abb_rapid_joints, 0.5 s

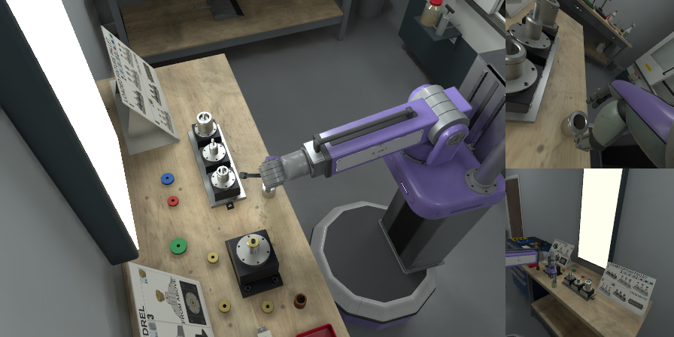R joints -3 83 18 -33 -99 116, 515 -79 931, 1 -1 -100, -40 -92 0, 59, tips 15 10 122, 24 84 123, 6 84 123, -8 31 78, -18 32 70. Torso joints 697. Base. Camera 767 658 2092, -15 -56 -82, -97 26 0
MoveAbsJ [-3.4,82.5,18.2,-33.4,-99.1,116.4], vmax, fine, tool0;
g_MoveTo 58.8;
Set_thumb [14.8,10.5,122.2];
Set_index [23.7,84.3,123.1];
Set_middle [6.1,84.3,122.8];
Set_ring [-8.5,31.2,78.5];
Set_little [-18.2,32.0,70.4];
Set_torso [696.6];
Set_base [0.0,0.0,0.0];

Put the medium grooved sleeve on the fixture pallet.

MoveAbsJ [-3.2,82.2,22.1,-32.6,-99.6,117.5], vmax, fine, tool0;
g_MoveTo 58.5;
Set_thumb [15.0,10.2,122.2];
Set_index [23.7,84.1,123.0];
Set_middle [6.1,84.4,122.8];
Set_ring [-8.5,31.0,77.2];
Set_little [-17.9,32.0,70.3];
Set_base [-0.1,0.3,0.0];
